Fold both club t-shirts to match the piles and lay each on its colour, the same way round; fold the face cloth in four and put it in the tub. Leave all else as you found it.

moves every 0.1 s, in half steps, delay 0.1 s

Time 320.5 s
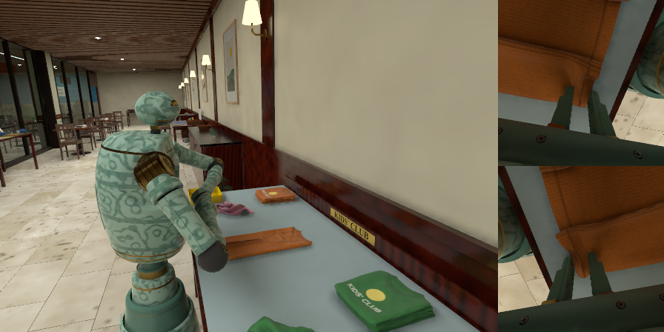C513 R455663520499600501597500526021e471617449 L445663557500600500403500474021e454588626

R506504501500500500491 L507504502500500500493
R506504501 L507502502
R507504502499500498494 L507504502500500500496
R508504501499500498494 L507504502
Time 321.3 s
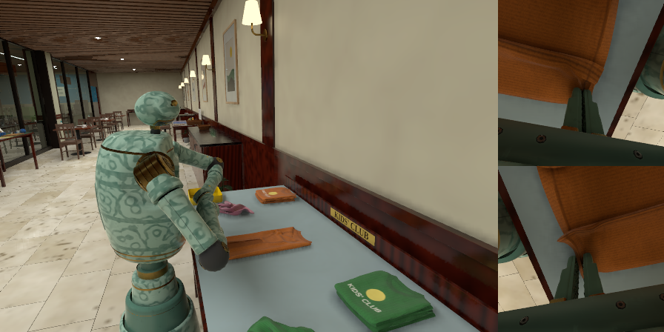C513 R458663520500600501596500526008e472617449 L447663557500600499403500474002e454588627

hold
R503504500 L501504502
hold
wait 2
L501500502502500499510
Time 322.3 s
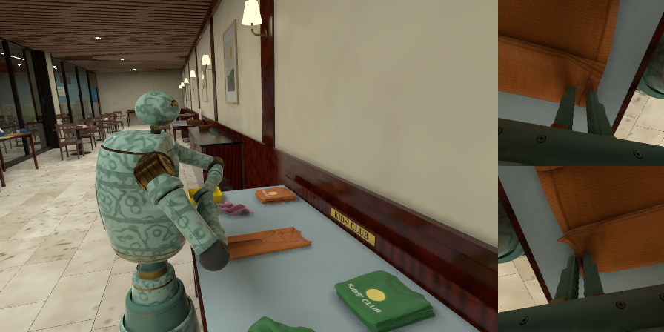C513 R458663521500600501596500526008e472616450 L448662557502600500403502474017e455587627

L490492497504500495505
L492496496502500496500
L493502498500500497500
L496508501
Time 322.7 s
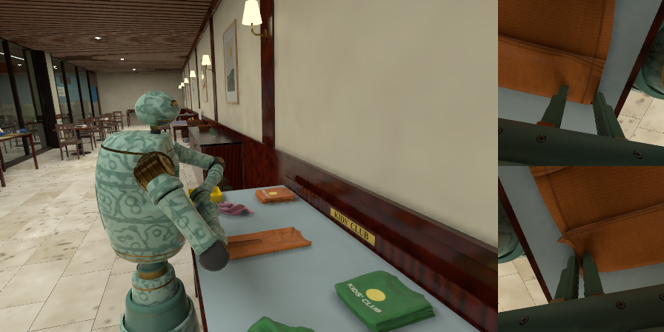C513 R458663521500600501596500526008e472616450 L446661557505600502404506474035e456587625

L498510501
hold
hold
hold
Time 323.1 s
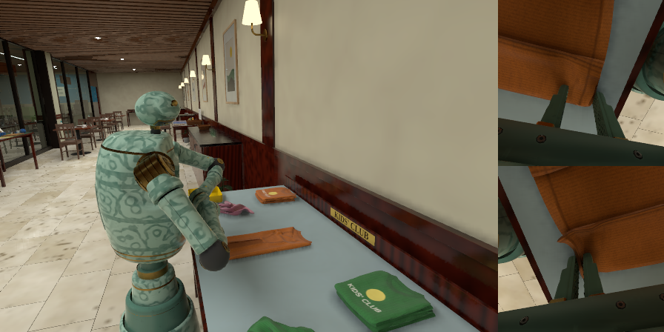C513 R458663521500600501596500526008e472616450 L446663557506600502404506474035e455588625

L499502498
L496504498
L496506498
L497506500
hold
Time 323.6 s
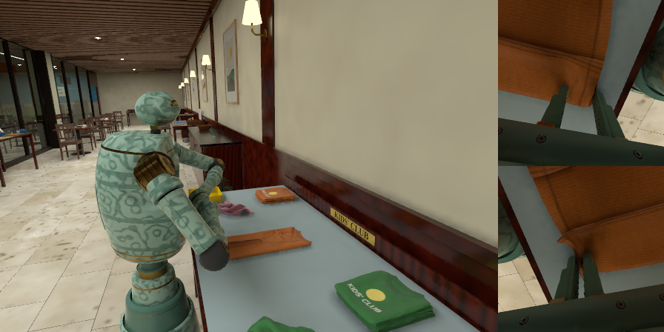C513 R458663521500600501596500526008e472616450 L445663557506600502404506474035e455589624

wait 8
L500504500500500500492
L501504502
L504504502500500500490
L507504502500500500494
L507506502500500500490
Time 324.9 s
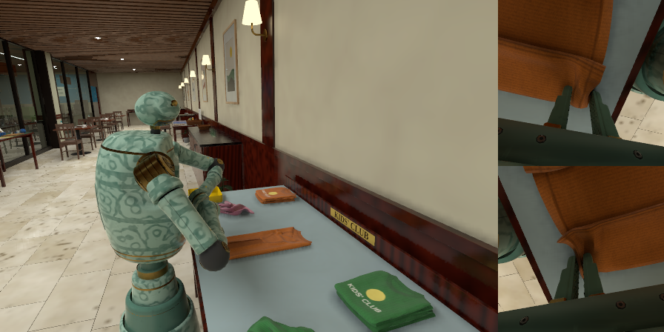C513 R458663521500600501596500526008e472616450 L446663557506600502404506474026e455589625

L505504504
L504504502500500500494
L507506502
L507504502500500500495
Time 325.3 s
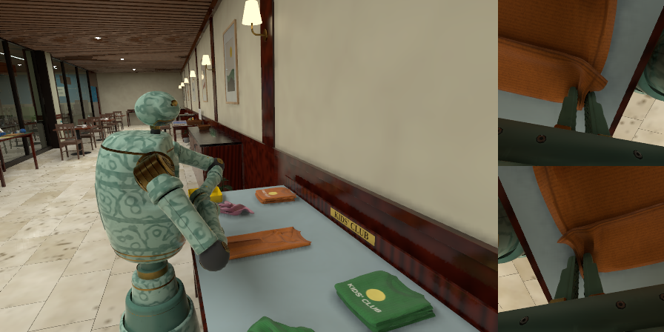C513 R458663521500600501597500526008e472616450 L447663557506600502403506475011e455588625

L507504502
L505506504
L505504504
L507504502
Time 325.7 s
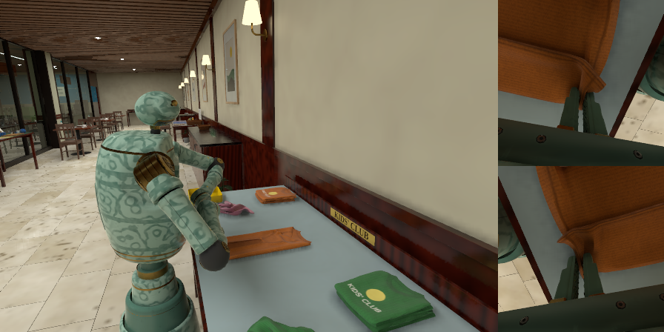C513 R458663521500600501597500526008e472616450 L448663557506600502403506475007e455588625

hold
hold
L501506502
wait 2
R504488499 L505490504
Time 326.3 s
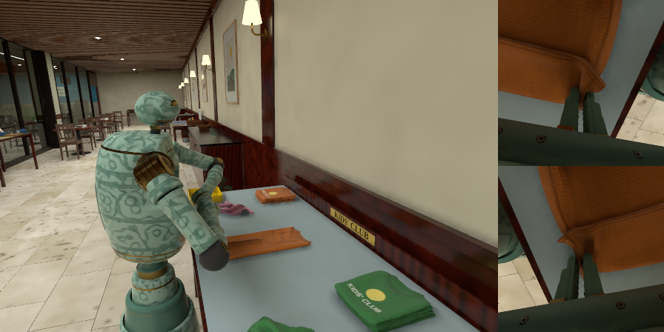C513 R458663521500600501597500526008e472616450 L448663557506600502403506475007e455588625

R508474501 L511474504500500503500
R512462503 L514462505
R515458503 L515458503500498503500
R518454504 L518454504500498503500
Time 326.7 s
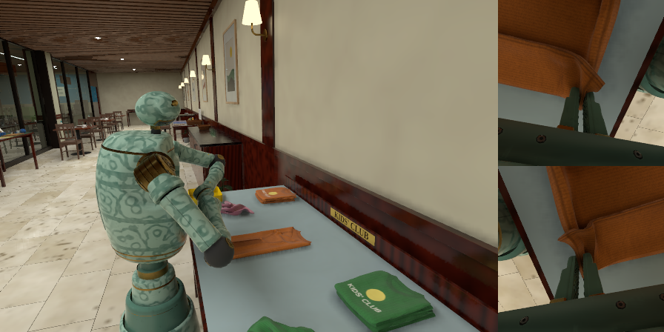C513 R460657521500600500597500526008e475614450 L450657558504600502403505474007e456584627

R520452507498502501500 L521452504498500504500
R526450508 L525448506498500504500
R529448508 L529448508498500504500
R533448507e534462512 L535448509
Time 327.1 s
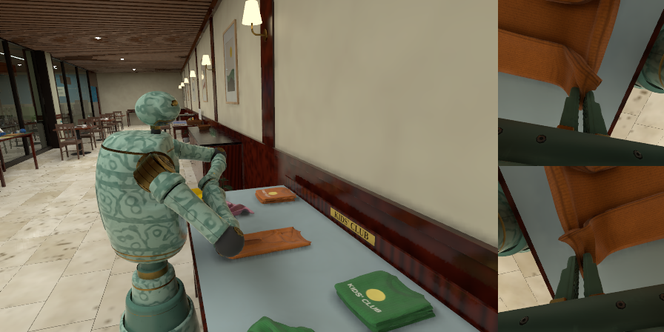C513 R465647522500600500597500525008e483607453 L455647560502600501404502474007e458575629

R539448511 L540448509500500503500
R545448513 L545448513
R552446515 L552446515
R558450516 L561448516
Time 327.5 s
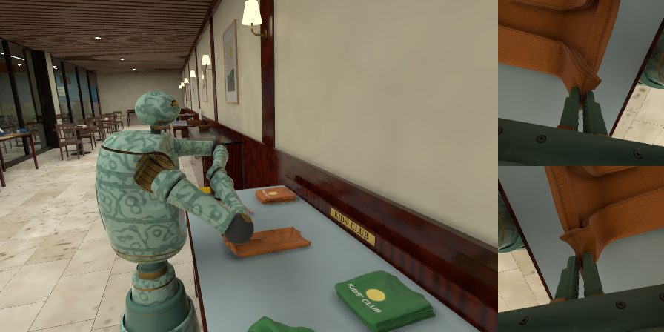C513 R474636525500600500597500525008e491598456 L464636562500600500403500474007e458565632

R565452518e523464513 L567452519
R570464519e515476513 L571464521
R574474521500500497500e510484513 L573476522500500497500
R580482522501500494500e505492516 L578484523
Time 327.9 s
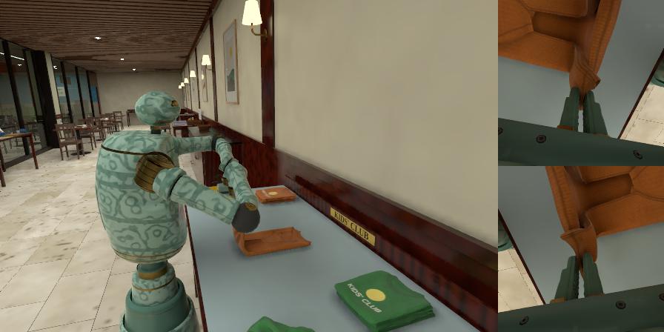C513 R488627528499600500597501525008e496590458 L479627566500600500403500474007e457558634

R583488522501500494500e503500520 L581488523501500494500
R586494522502500493500 L584492524502500493500
R587496524502500493500 L587496524502500493500
R584502524502500493500 L584502524502500493500
